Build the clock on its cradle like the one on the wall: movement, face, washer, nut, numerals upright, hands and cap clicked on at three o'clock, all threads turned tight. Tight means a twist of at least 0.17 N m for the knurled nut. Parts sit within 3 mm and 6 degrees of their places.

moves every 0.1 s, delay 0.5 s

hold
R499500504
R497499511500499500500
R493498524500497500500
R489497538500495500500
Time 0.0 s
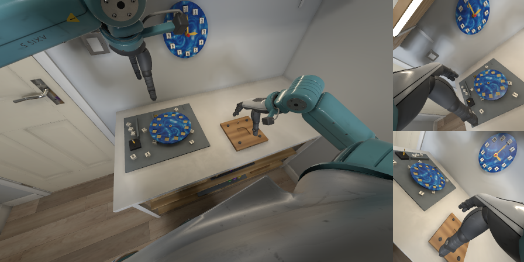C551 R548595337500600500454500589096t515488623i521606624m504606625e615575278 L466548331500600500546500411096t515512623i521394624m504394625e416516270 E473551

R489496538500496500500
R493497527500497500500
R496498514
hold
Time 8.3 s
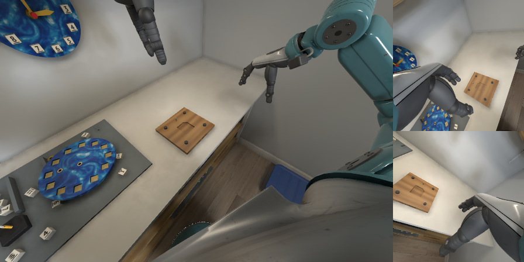C551 R548562344500600499448501586096t515488623i521606624m504606625e617550295 L486525317537592486530474408068t515495625i521412626m504411625e420509267 E473551

L516465474473503454500e485541497
L505455477471503454500e487542495
L493449482470503454500e488540493
L480446490470503455500e488538490
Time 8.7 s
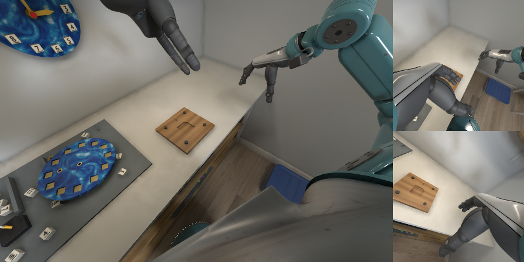C551 R548562344500600500448500586096t515488623i521606624m504606625e617550295 L501524308572560466505447416068t515495625i521412626m504411625e414523268 E473551

L467446500469502455500e490536489
L456450509468501456500e491534488
L447458519468500458500e492533487
L440469529466499460500e494531486
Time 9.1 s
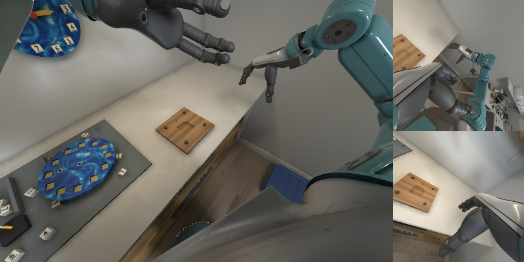C551 R548562344500600500448501586096t515488623i521606624m504606625e617550295 L506502296586477454452430447068t515495625i521412626m504411625e408540266 E473551

L437483537464499462500e495529485
L437500543462498465500e495528484
L439518547460498468500e495527482
L444536548458499472500
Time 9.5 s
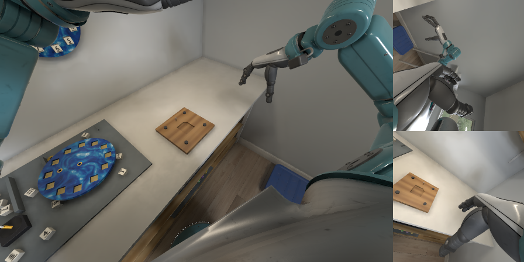C551 R548562344500600500448501586096t515488623i521606624m504606625e617550296 L490480299555420474417452472068t515495625i521412626m504411625e404554261 E473551

L448553545455501475500
L451568540454501477500e493525475
L452582531453501479500e492524472
L451593519452502481500e489522466
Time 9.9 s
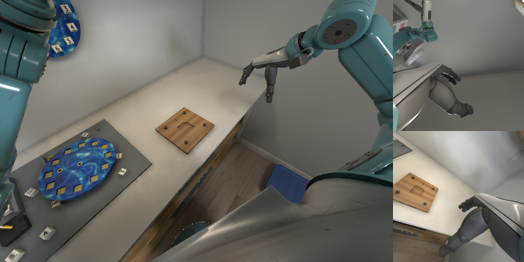C551 R548562344500600500448501586096t515488623i521606624m504606625e617550295 L458476320499406533401496486068t515495625i521412626m504411625e401565254 E473551

L445600504451502481500e485517459
L439603486451500481500e482512453
L434600467452498481500e480507447
L433591449454497481500e479500444
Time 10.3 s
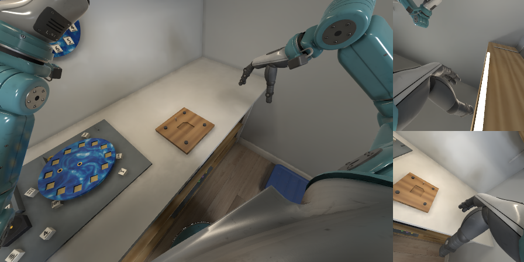C551 R548562344500600500448501586096t515488623i521606624m504606625e617550295 L438501338476444579403517483068t515495625i521412626m504411625e398576243 E473551

L438576435457496481500e480492444
L446558427461495482500e482485446
L455540425466495484500e484480451
L462525428470495485500e487476457
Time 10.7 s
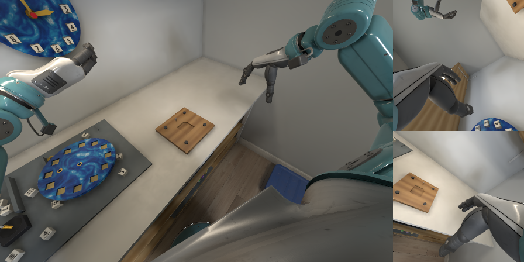C551 R548562344500600500448500586096t515488623i521606624m504606625e617550295 L413547337471517594409526467068t515495625i521412626m504411625e390581223 E473551

L468512433473494487500e489474463
L473502438476493489500e491472468
L477496446479492491500
L480491454482492492500
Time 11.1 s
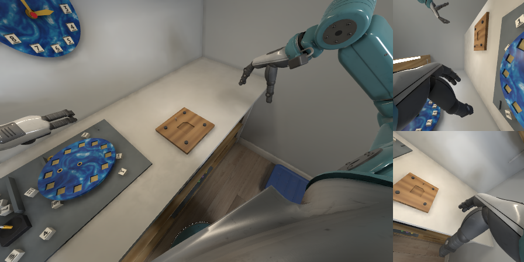C551 R548562344500600500448500586096t515488623i521606624m504606625e617550296 L388580308480574564419524447068t515495625i521412626m504411625e383576199 E473551

L483489461485492494500
L486488468487493495500
L489487474489494496500
L492488480491494498500
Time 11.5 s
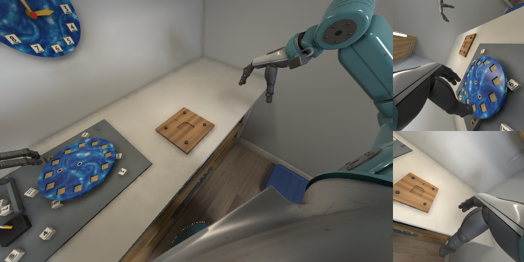C551 R548562344500600500448500586096t515488623i521606624m504606625e617550295 L376585278491595531427515433068t515495625i521412626m504411625e379565184 E473551

L494491485493495499500
L496493489495497499500e499488495
L498495493497498499500e499490496
L499498497
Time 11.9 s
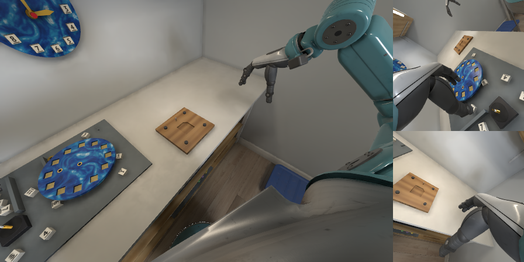C551 R548562344500600500448501586096t515488623i521606624m504606625e617550295 L370580261498599510436506423068t515495625i521412626m504411625e378555178 E473551

hold
hold
L500501500
L500506500
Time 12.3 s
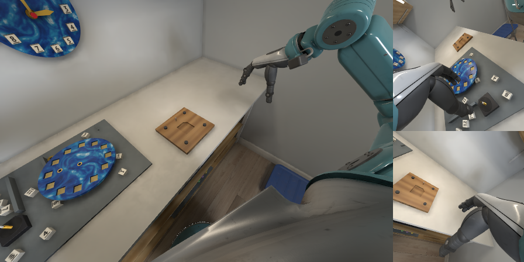C551 R548562344500600500448501586096t515488623i521606624m504606625e617550295 L367576255500600501441500419068t515495625i521412626m504411625e377550175 E473551

L501514500
L500529500
L500543500
L500545500500501500500
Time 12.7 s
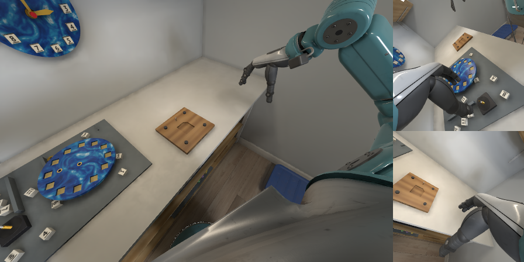C551 R548562344500600500448501586096t515488623i521606624m504606625e617550295 L367576254500600500441500419068t515495625i521412626m504411625e377550175 E473551

L500539500
L500527500
L500517499
L500508500
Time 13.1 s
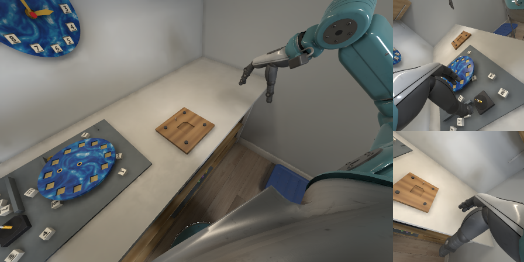C551 R548562344500600500448501586096t515488623i521606624m504606625e617550295 L367588254500600500441500419068t515495625i521412626m504411625e379557175 E473551

hold
hold
hold
hold
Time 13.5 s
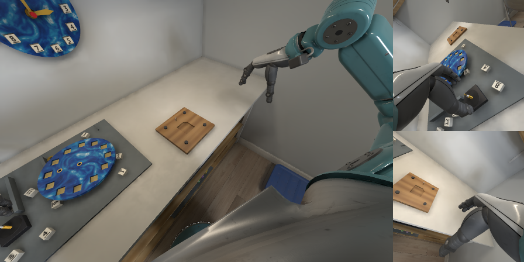C551 R548562344500600500448501586096t515488623i521606624m504606625e617550295 L367600254500600500441500419068t515495625i521412626m504411625e382563174 E473551

L500506500
L501513500
L501518499500499500500
L501519499
L500518500
L500517500
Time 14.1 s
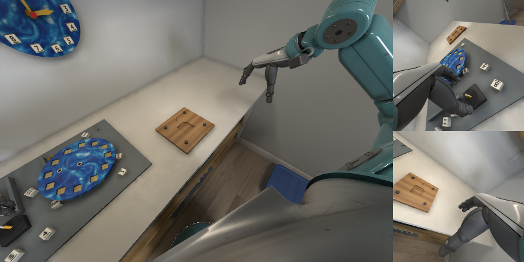C551 R548562344500600500448501586096t515488623i521606624m504606625e617550295 L367602254500600500441500419068t515495625i521412626m504411625e382564174 E473551

L500513500
L500509500
hold
L500501500
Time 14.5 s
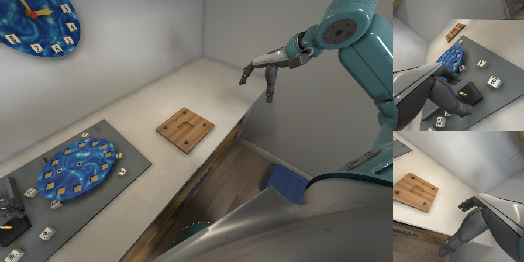C551 R548562344500600500448501586096t515488623i521606624m504606625e617550295 L368609254500600500441500419068t515495625i521412626m504411625e384567174 E473551

L500500500
hold
Lt500498500i500501500m500503500
R501500500 L500501500t500496500i500504500m500505500
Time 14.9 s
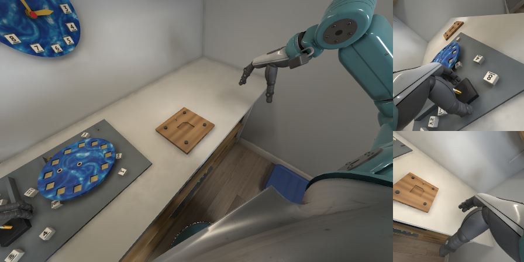C551 R548562344500600500448501586096t515488623i521606624m504606625e617550295 L368614254500600500441500419068t515495625i521412626m504411625e384569174 E473551

R502500501 Lm500505500
R504500502 Lt500496500m500505500
R506500502 Lt500497500i500504500
R507500502 L500499500t500496500
R508500503 L500498500t500498500i500501500
R508500503 L500493500t501493499i500504499m500503499
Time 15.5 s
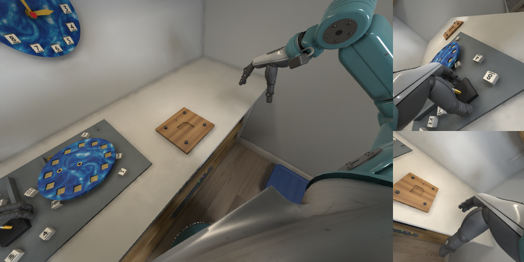C551 R548562344500600500448501586096t515488623i521606624m504606625e617550295 L368614254500600500441500419063t515492625i521414626m504415625e384569174 E473551

R508500503 L500486501t500499500i500501500m500501500
R509500503 L502472502t500494500i500505500m500502500
R509500503 L507460505t500488499i500508500m500504500
R508500502 L519464515t500501500i500499500m500499500
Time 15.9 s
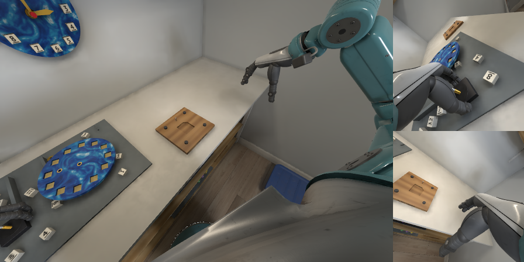C551 R551562345500600500448500586096t515488623i521606624m504606625e617553295 L368614254500600500441500419055t515489625i521418626m504418625e384569174 E473551

R508500502 L533476526t500505500
R508501503 L544488535500501500500
R507500503 L540496533t500504500
L522499518
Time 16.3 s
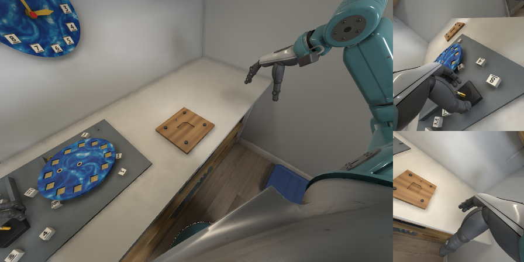C551 R555562347500600500448500586096t515488623i521606624m504606625e616556294 L369602255500600500442500419046t515483624i521423626m504421625e382565174 E473551

hold
hold
hold
L495500496t500501500i500499500
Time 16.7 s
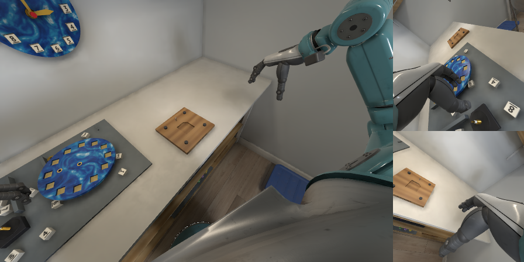C551 R558562348500600500448501586096t515488623i521606624m504606625e616558293 L383596266499600500441499419052t515486624i521420626m504419625e380565183 E473551

L488500490t500507500i500493500m500494500
L473501478500499500500t500508500m500493500
L461503468500498500500i500494500
L462505468500498500500t500503500
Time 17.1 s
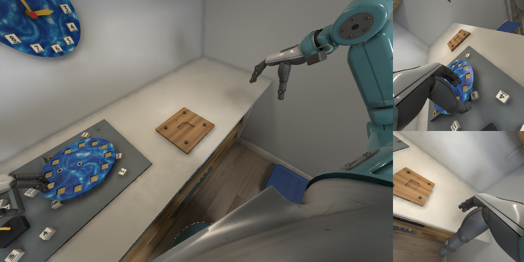C551 R559562348500600500448501586096t515488623i521606624m504606625e616558293 L386596269500600500441500419053t515487624i521419625m504419625e380566184 E473551

L470507475
L482510486499499500500
L493511494
L499508498
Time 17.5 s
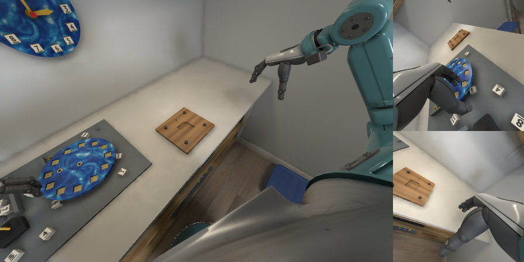C551 R559562348500600500448501586096t515488623i521606624m504606625e616558293 L376596260500600500442500419066t515494624i521413626m504413625e380562176 E473551

hold
hold
hold
hold
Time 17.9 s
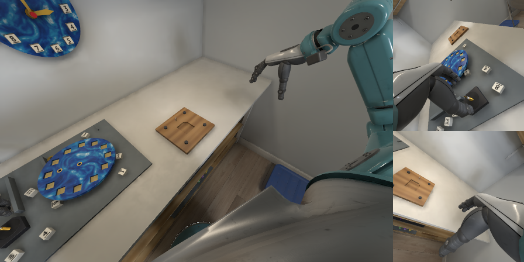C551 R559562348500600500448501586096t515488623i521606624m504606625e616558293 L367599253500600500443500418068t515495624i521412626m504412625e382562173 E473551

L500506501
L500513501
L500518501
L500519501
L500518501
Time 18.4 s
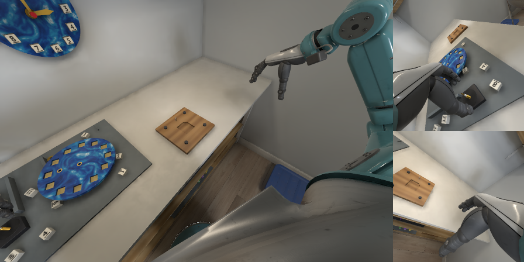C551 R559562348500600500448501586096t515488623i521606624m504606625e616558293 L367601253500600500443500418068t515495624i521412626m504412625e382562173 E473551

L500517500
L500513500
L500509500
L500505500
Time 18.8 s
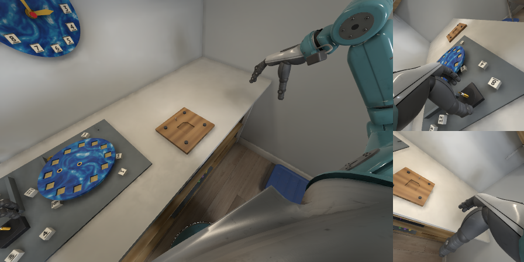C551 R559562348500600500448501586096t515488623i521606624m504606625e616558293 L367607253500600500443500418068t515495624i521412626m504412625e383565173 E473551

hold
hold
hold
R501500500 L500500500t500495500i500504500m500505500
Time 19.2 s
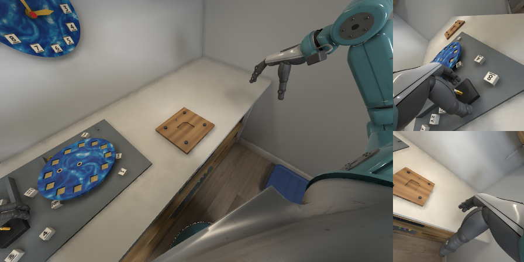C551 R559562348500600500448501586096t515488623i521606624m504606625e616558293 L367613253500600500443500418068t515495624i521412626m504412625e384568173 E473551

L500501500
R502500501 Lt500495500i500504500m500505500
R503500502 Lt500496500i500504500m500504500
R504500502 Lt500497500i500502500m500501500
R504500501 L500499500t500499500m500502500
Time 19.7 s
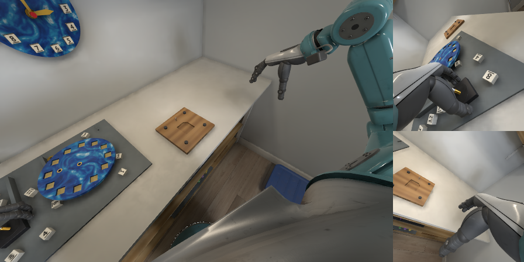C551 R559562348500600500448501586096t515488623i521606624m504606625e616558293 L367614253500600500443500418064t515493624i521414626m504414625e384568173 E473551

R504500501 Lt500497500i500502500
R504500502 Lt500491500i500506500m500503500
R503500502 Lt501485498i500510499m500505499
R503500501 L500498500m500505499
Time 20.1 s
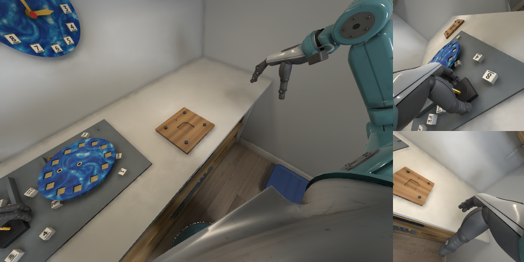C551 R560562348500600500448500586096t515488623i521606624m504606625e616559293 L367614253500600500443500418056t515489624i521418626m504418625e384568173 E473551

R504500501 L500493500t501489498m500506499
R504500502 L501485500t500492499i500506499m500504500
R504500502 L503471502t500494500i500504500
R504500501 L506461506501501500500t500495500i500503500m500502500
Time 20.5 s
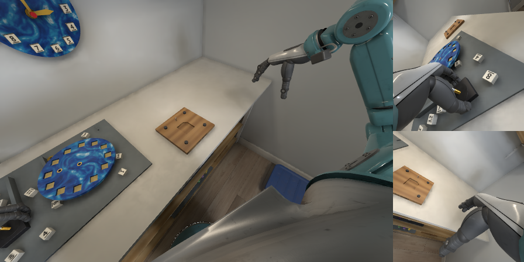C551 R562562349500600500448501586096t515488623i521606624m504606625e616559293 L367614253500600500443500418051t515486624i521420626m504419625e384568173 E473551

R504500501 L519464515t500496500i500502500
R503501502 L533475526t500497500i500501500
R503501502 L544488536500501500500
R504500502 L551496542t500497500m500501500
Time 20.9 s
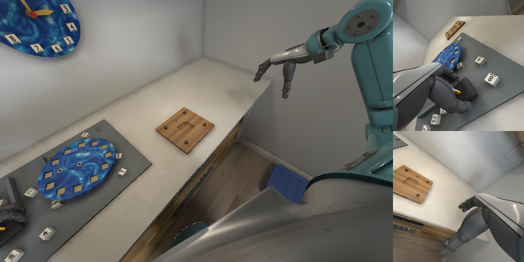C551 R563562350500600500448500586096t515488623i521606624m504606625e616560292 L368605254500600500443500418052t515487624i521420625m504420625e383565173 E473551

R504500502 L554499544500501499500t500497500
R504500501 L555500545t500498500i500501500
R504500501 L555500545501501500500
R504500502 L555500544501501500500
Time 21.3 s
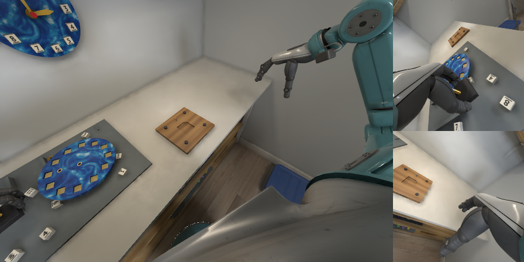C551 R565562350500600500448501586096t515488623i521606624m504606625e616561292 L383596266499600500442500419053t515488624i521420626m504420625e380562179 E473551

R504500502 L554500544
R503500501 L554499544501502499500e522518559
R503500501 L554499544e527514558
R504500502 L555500543500501500500
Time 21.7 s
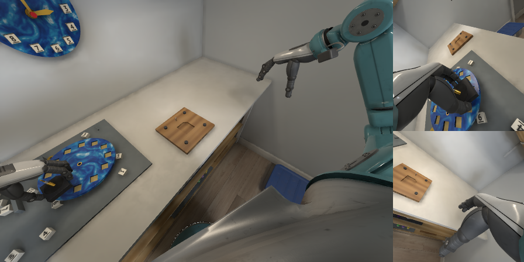C551 R567562351500600500448501586096t515488623i521606624m504606625e616561292 L407596285500600500441499419054t515488625i521420626m504420625e381572199 E473551

R504500502 L554500543t501498500
R504501501 L554500543501501500500
R504500501 L554500544
R504500502 L554500544501501500500t500498500
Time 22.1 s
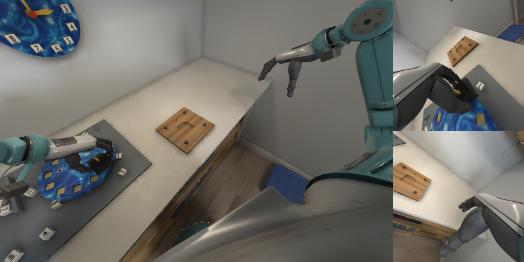C551 R568562352500600500448501586096t515488623i521606624m504606625e616561292 L430596304500600500439500420054t515488625i521420626m504420625e390580224 E473551

R503500502 L554500544501501500500
R503500502 L553501544501501499500
R504500501 L553505543501502499500e542477534
R504500501 L551512540t500497500e536468531
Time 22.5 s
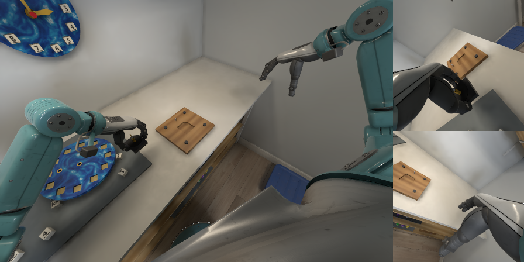C551 R570562352500600499448501586096t515488623i521606624m504606625e616562292 L454596323500600499438499421054t516488625i521420626m504420625e405579247 E473551

R503500501 L540522533e529472523
L526529524e523482514
L512526513t499497500e513493507
L503516505e504498502
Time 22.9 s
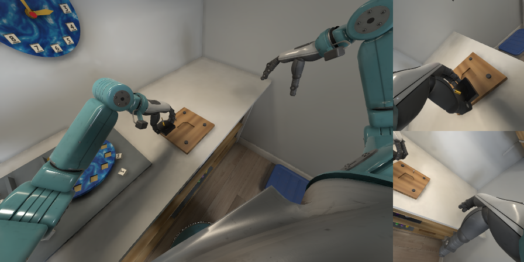C551 R571562353500600500448501586096t515488623i521606624m504606625e616562291 L474596339500600499437499423054t516488625i521420626m504420625e424571264 E473551

L500508501t499498500e499501500
hold
L499501500t500498500
hold
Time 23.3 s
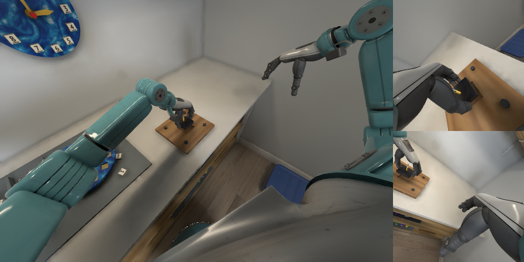C551 R572562353500600499448501586096t515488623i521606624m504606625e615562291 L487607350500600500436499423053t515488625i521419626m504420625e434562271 E473551

Lt500497500
L500500500t500496500
hold
Lt500497500
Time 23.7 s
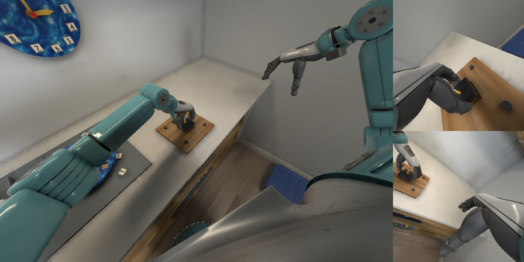C551 R572562353500600500448501586096t515488623i521606624m504606625e615562291 L487608350500600500437500423054t515488625i521420626m504420625e434563271 E473551

hold
L500502500t500498500
L500505500500501501500e501497501
L500507501e500496502
L500506501e500497501
L500507500e500499501
L500506500t501497500e500498501
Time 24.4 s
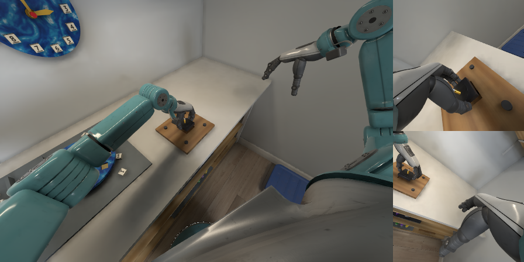C551 R572562353500600500448501586096t515488623i521606624m504606625e615562291 L487609350500600500437500423053t515488625i521419626m504420625e434563271 E473551

L500505500e499498501
L499503500e499498501
L499503500e500499501
Lt500498500
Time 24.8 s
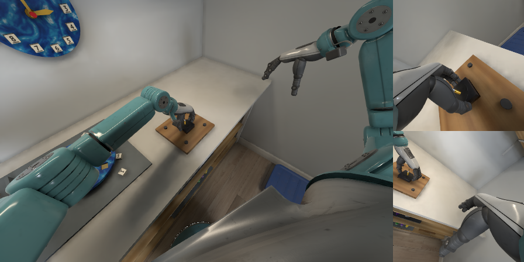C551 R572562353500600500448501586096t515488623i521606624m504606625e615562291 L487612350499600500436500423053t515488625i521419626m504420625e434562271 E473551

hold
hold
hold
hold
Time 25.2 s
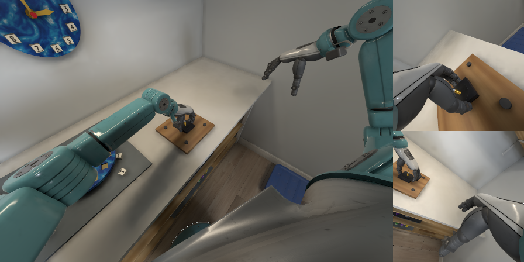C551 R572562353500600500448500586096t515488623i521606624m504606625e615562291 L487613350500600500436500423053t516488625i521420626m504420625e434561272 E473551

Re495507504
Re491511507
R499500501t500502501i500498501m500497500e491510507
R496501502500500500500t500505501i500495501m500495500e497502503 L499503500500501501500t500499500i499500500
R490502504t500504501m500495500e502494501 Lt500501500i500499500m500499500
R475504508499501501500t500505501i500495501m500495500e503485506 Lt500502500i500498500m500498500
R463505511498501501500t500504501m500499500 L499503500499500500500t500502500i500497500m500497500
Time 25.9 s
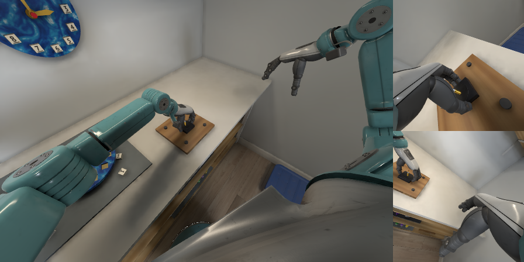C551 R572562353500600500448500586096t515488623i521606624m504606625e613565293 L487612350500600500436500423053t516488625i521420626m504420625e434560272 E473551

R466505510498501501500t500510502i500495501m500498500 Lt500503500i500496500m500497500
R476504507t500502500i500499500 Lt500507500i500491500m500492500
R481503506t500506501i500497501m500497500 Lt499513500i500484500m500485500
R482503505499500501500t500496499i500502499m500499500e505474503 Lt499517499i500479499m500479499
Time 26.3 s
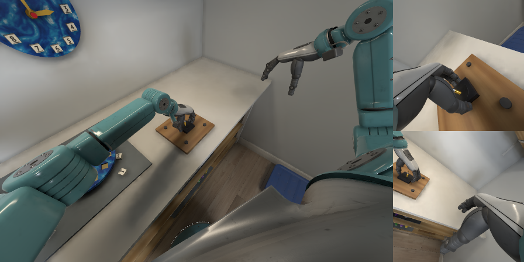C551 R568563355500600500448500586094t515492624i521601625m504602625e613563295 L487613350499600501435500424054t516489625i521420625m504420625e434561272 E473551

R482503505t500497499i500501499e507464500 Lt500510499i500481498m500481499e499497501
R483503505499501502500e502473503 Lt500503499i500494499m500485499
R478504506499501502500e487505516 L500501500t500499500i500503500m500491499
R467506508498501502500 L500498500i500506501
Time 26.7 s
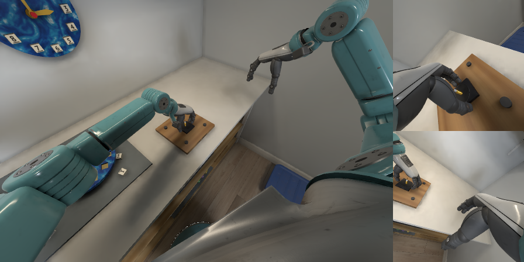C551 R555565358500600497450502586084t515498625i521597626m504599625e614553299 L487613350499600500435500424068t516496625i521412626m504413625e434560272 E473551

R456508510498501501500e460532535 L500494500m500503501e497494502
R449508509498501501500e455524534 L500479500m500507501e493480504
R445508508498501502500 L499465499m500508501e491475505
R442510507497502502500 L496464497m500506501e488482502
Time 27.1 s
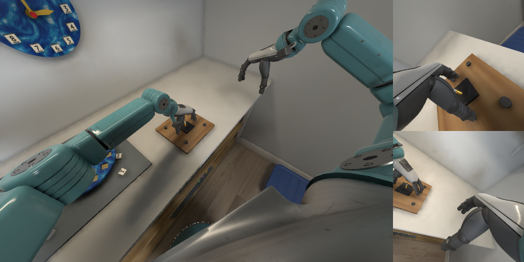C551 R548566360498600495451503587087t515496624i521598625m504598625e614545302 L487613350499600500435500424094t515505624i521397624m504394624e434560272 E473551

R442511505497502502500 L490471493500498500500
R442511502497502502500 L475483483499494500500
R442511500497502502500 L461493472498490499500
R441512498497501502500 L451500465497486499500
